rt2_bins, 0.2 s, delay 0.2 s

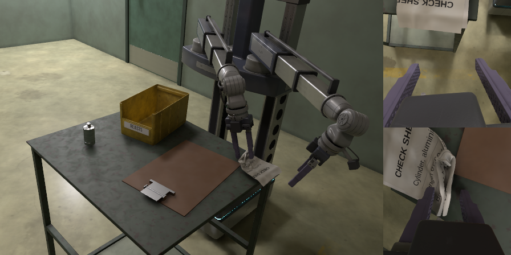R 549 467 24, -9 29 -95, 29 -91 -31, 35. L 530 651 32, 7 -40 -91, -98 -17 0, 78. Camera 1398 955 623, -67 -57 -47, -68 72 9

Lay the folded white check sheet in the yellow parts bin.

0 128 128 129 128 128 128 254 128 128 128 128 128 128 6
